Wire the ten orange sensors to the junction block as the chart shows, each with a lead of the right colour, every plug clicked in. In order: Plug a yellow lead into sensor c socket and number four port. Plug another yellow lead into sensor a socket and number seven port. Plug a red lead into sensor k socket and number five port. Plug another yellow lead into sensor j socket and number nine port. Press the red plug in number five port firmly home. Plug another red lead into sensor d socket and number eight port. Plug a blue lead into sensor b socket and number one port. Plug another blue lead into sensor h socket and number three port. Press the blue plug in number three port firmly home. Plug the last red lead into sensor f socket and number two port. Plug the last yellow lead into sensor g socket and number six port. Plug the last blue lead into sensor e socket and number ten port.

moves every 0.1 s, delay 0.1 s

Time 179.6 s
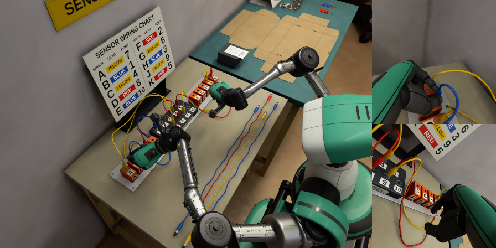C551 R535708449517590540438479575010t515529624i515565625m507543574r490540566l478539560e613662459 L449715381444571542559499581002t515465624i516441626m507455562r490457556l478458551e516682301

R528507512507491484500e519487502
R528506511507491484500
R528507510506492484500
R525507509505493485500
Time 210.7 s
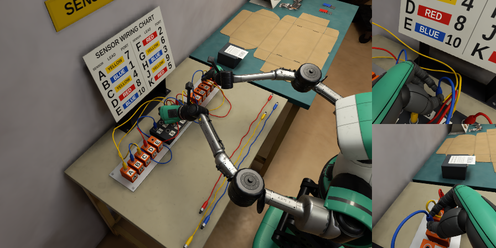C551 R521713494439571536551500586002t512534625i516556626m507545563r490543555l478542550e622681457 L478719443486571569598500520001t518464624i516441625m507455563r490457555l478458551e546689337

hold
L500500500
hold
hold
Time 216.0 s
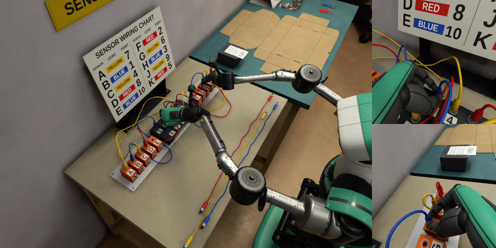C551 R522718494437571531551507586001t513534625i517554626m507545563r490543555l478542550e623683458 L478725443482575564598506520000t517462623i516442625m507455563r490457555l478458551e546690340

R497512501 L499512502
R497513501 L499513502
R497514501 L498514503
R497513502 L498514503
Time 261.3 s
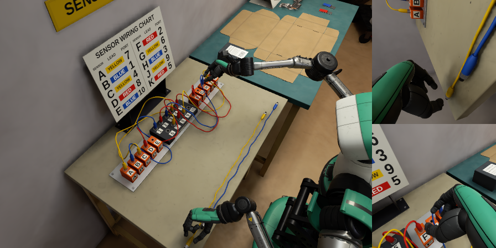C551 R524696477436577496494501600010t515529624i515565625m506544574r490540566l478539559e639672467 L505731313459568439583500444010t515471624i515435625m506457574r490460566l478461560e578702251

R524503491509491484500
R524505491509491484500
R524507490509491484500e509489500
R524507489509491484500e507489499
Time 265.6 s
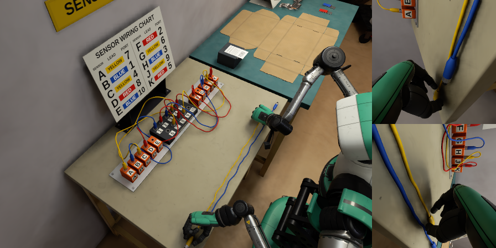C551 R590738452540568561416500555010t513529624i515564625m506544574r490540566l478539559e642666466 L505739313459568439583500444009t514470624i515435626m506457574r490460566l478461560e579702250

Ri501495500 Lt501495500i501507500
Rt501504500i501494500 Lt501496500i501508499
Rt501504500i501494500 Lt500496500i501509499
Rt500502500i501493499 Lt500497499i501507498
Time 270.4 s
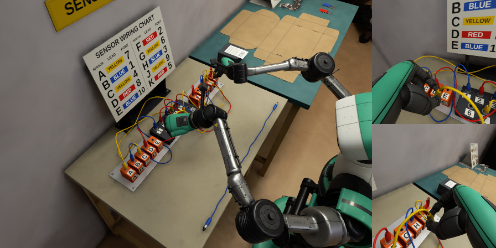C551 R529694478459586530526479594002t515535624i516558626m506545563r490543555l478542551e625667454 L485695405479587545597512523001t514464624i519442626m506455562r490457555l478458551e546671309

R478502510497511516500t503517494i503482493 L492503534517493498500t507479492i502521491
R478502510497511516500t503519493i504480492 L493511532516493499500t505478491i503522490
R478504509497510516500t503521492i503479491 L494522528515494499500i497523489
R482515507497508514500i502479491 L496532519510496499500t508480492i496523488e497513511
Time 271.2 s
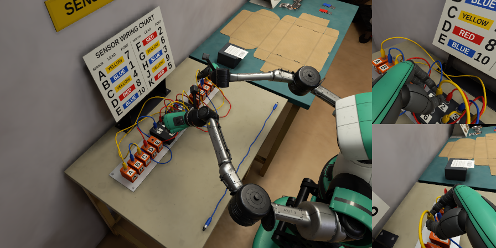C551 R515705484440571536551500586001t515535624i516558626m506545563r490543555l478542551e615679447 L481712423474571565593500537001t520465624i516443626m506455562r490457555l478458551e543681319

R501520500 L501518499i501509497
R501512500t501510497i502488496 L501510499t498490497
hold
L500500500
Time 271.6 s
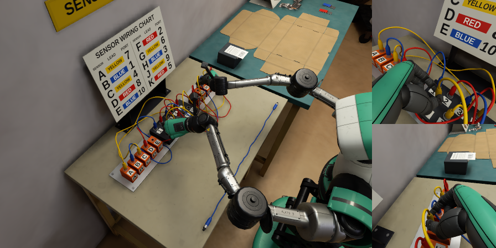C551 R515712484440571536551500586002t515535624i516558626m506545563r490543555l478542551e615681448 L481718423474571566593500537001t518464624i516441626m506455562r490457555l478458551e543683319

hold
hold
R500501501498500499500 L501501500495499503500
R500504501496500498500 L501503500490499506500e502494512
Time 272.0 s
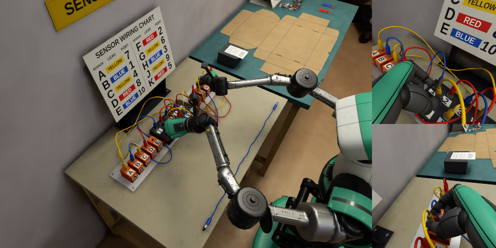C551 R515713484440571536551500586002t515535624i516558626m506545563r490543555l478542551e615681448 L481718423474571565593500537001t518464624i516441626m506455562r490457555l478458551e543683320

R501505501496499497500 L501506501490499507500i502512496
R501505500 L501508501493500505500
R500505500 L501507500
R500504500 L501503500
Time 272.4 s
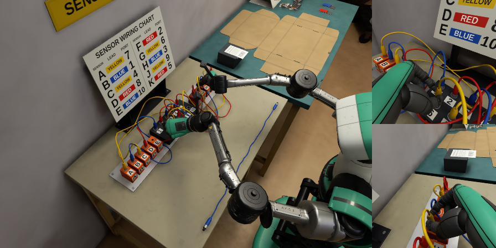C551 R515715485442574532550502586002t515535624i516558626m506545563r490543555l478542551e615682448 L481721423468576556592512537001t517464624i516441626m506455562r490457555l478458551e543682323

R500503500 Lt499490497
R501502500
R500502500
R500502500
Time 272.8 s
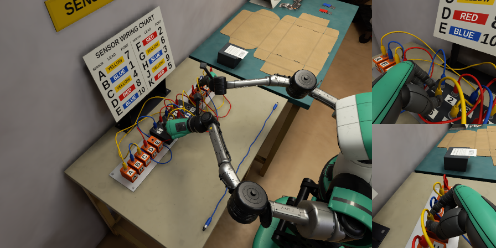C551 R515716485442574533550502586002t515535624i516558626m506545563r490543555l478542551e615682448 L481722423468576556592512537002t517465624i516441626m506455562r490457555l478458551e543682323

R500503500
R500504500i502488496
R499504500t501513496i502485495
R499505500t501516495i502483494
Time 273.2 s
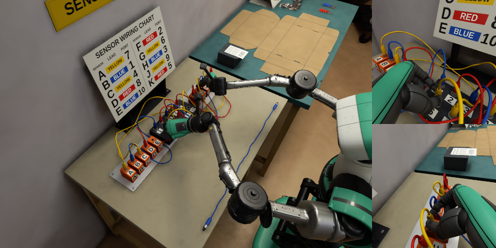C551 R515717485442574533550502586002t515535624i516558626m506545563r490543555l478542551e615683448 L481721423468576556592512537002t516465624i516441626m506455562r490457555l478458551e543682323

R499506500t502518494i503481493
R499506500t502520493i504480492
R499505500t502522492i504478490
Lt499490497
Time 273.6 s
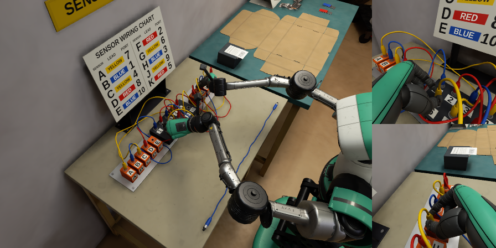C551 R515718485441574533550502586001t516535624i520557626m506545563r490543555l478542551e615683448 L481722423468576556592512537002t516465624i516441626m506455562r490457555l478458551e543682323

Ri501478490
hold
hold
hold
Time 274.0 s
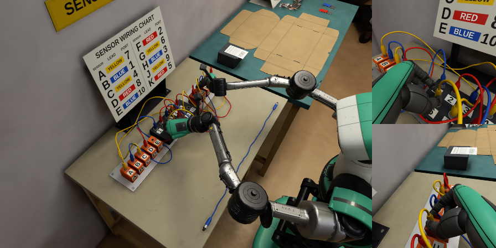C551 R515718485441574533550502586001t515535624i516557626m506545563r490543555l478542551e615683448 L481721423468576556592512537002t515465624i516441626m506455562r490457555l478458551e543682323

L499500501
L499501501
hold
hold
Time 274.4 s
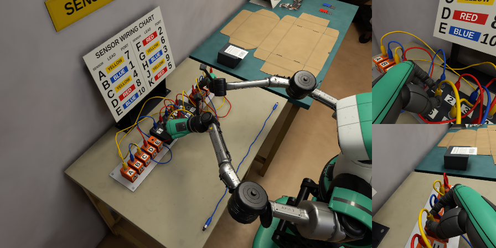C551 R515718485441574533550502586001t515535624i516557626m506545563r490543555l478542551e615683448 L481722423468576556592512537002t515465624i516441626m506455562r490457555l478458551e543682323

hold
L498500500502500496500
L497501500505500493500
L497502500504500494500
L499503501
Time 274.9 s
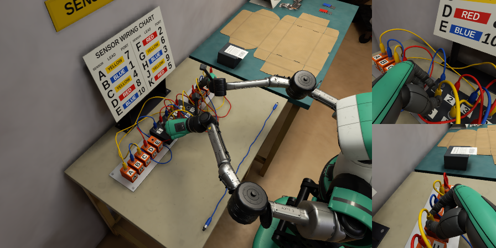C551 R515718485441574533550502586001t515535624i516557626m506545563r490543555l478542551e615683448 L480722423472576559593505537002t515465624i516441626m506455562r490457555l478458551e543683322

L500503501
L500503501
L499503500
L499503500
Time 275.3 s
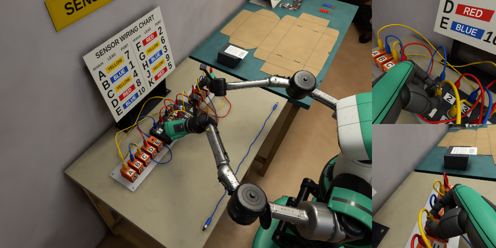C551 R515718485441574533550502586001t515535624i516557626m506545563r490543555l478542551e615683448 L480723423473576559593504537001t515465624i516442626m506455562r490457555l478458551e543684323

L499504501
L499505501t500488496
L499505501t500486495i502514495
L499506501t501484494i503516494
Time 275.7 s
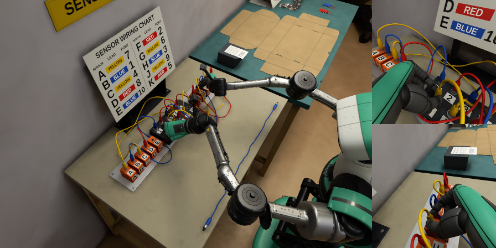C551 R515718485441574533550502586001t515535624i516557626m506545563r490543555l478542551e615683448 L480724423473576560593504537001t516464624i516442626m506455562r490457555l478458551e543684323

L499506501t500482493i503518493
R499504501 L499507502t501481493i504520492
Lt501479492i504523491
L500505501
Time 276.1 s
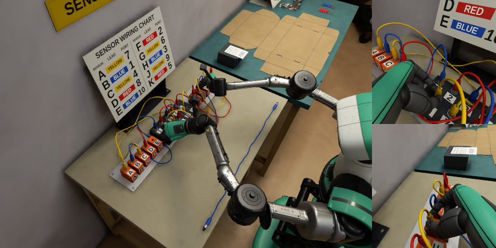C551 R515718485441574533550502586001t515535624i516557626m506545563r490543555l478542551e615683448 L480725423473576560593504537000t517464624i518442626m506455562r490457555l478458551e543685323

hold
hold
hold
Rt503526489i505475488 L500505500t500476489i503526488
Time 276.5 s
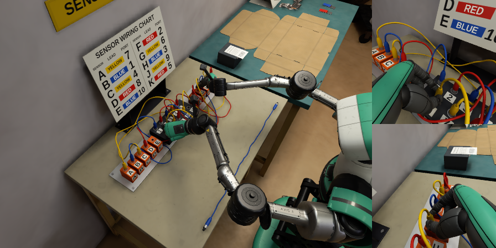C551 R515718485441574533550502586001t515535624i516557626m506545563r490543555l478542551e615683448 L480724423473576560593504537000t517464624i518442626m506455562r490457555l478458551e543685323

R500505500t504530487i506471485 Lt501471487i504530485
R500506500t504531486i506470484 L500506500t502471486i505531484
R499507501 L500508500e500499500
R499508501 L500509500
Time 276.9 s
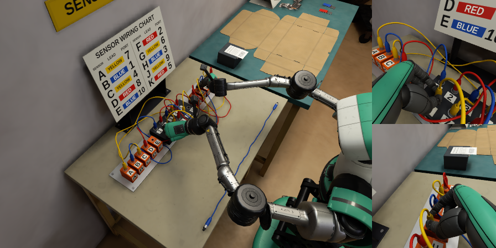C551 R515718485441574533550502586001t515535624i516557625m506545563r490543555l478542551e615683448 L481725423473575560593504537000t516463624i516442626m506455562r490457555l478458551e543684322

R499509501 L500509501
R498510501 L499510502
R498511502 L499511502
R498511501 L499511502
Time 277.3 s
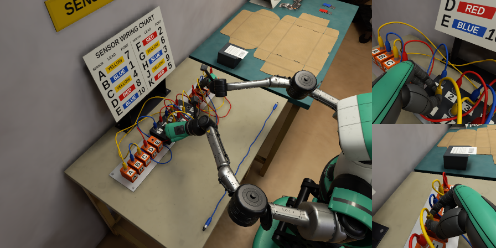C551 R516718484441574533550502586001t516535624i517557625m506545563r490543555l478542551e615683448 L481725423472575560593505537000t517463623i516442626m506455562r490457555l478458551e543684322

R498512502 L499512502
R497513502 L499513503
R497514502 L499514503
R497513501 L499515503
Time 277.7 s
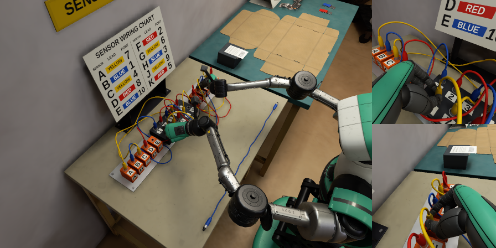C551 R515719485441573533551502586001t516535624i517557625m506545563r490543555l478542551e615684448 L481726423472575560593505537000t517463623i516442626m506455562r490457555l478458551e543685322

R497512501 Lt500472487
R497513501499500499500 L499513502
R497514502 L498514503
L498515503
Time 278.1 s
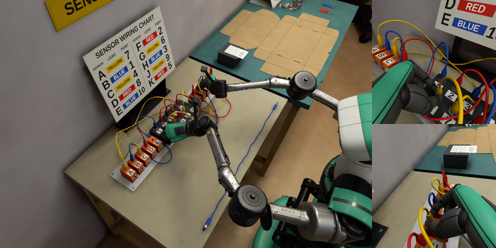C551 R516719485440573533551502586001t517535624i517557625m506545563r490543555l478542551e615684449 L481726423472575560593505537000t517463624i516442626m506455562r490457555l478458551e543685322

L498516503
R497509501 Lt502472487i506532484
R497504501 L498515503
R497500501 L498510502
R497498501 L498505502
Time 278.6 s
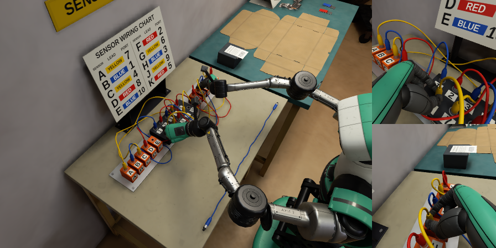C551 R516719485441574533551502586001t516535624i517557625m506545563r490543555l478542551e615684448 L481726423472575560593505537000t517463624i517442626m506455562r490457555l478458551e543685322

L498502503
R498499500t503528488i505472487 L498499503
Rt502520493i503480492m500500499
Rt503521492i504478491 L499500502
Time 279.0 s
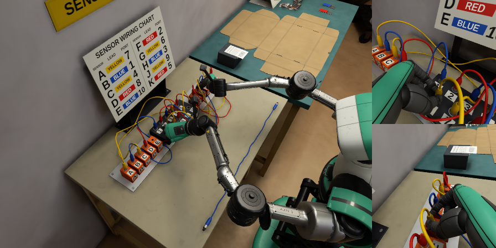C551 R515719485441574533551502586001t514535624i516557626m506545563r490543555l478542551e615683448 L480726423473576559593504537000t516463624i516442626m506455562r490457555l478458551e543685323

Rt503524491i505475489
Rt504528489i506472487
Rt504528488i506471486m500500501 Lt502478491i504524489
Rt503521492i504479491m500500502r500499502l500499501 L500501501t501492497i501509497
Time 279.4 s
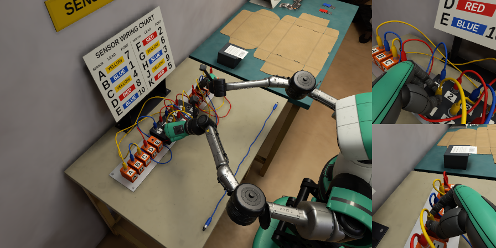C551 R515718485441574533551502586001t514535624i516557626m506545562r490543555l478542551e615683448 L480726423473576559593504537000t516463624i516442626m506455562r490457555l478458551e543685323

R501501500t502506497i501495497m500499504r500499504l501498505 L500502501t500501500i500499500
Rt501495500i499506499m500499510r500498508l501499506 Lt500501500i500499500
Rt501493500i499507499m500499506r500499505l501499507 Lt500501500i500498500
Rt501494500i499507500 L500501500t500502500i500498500
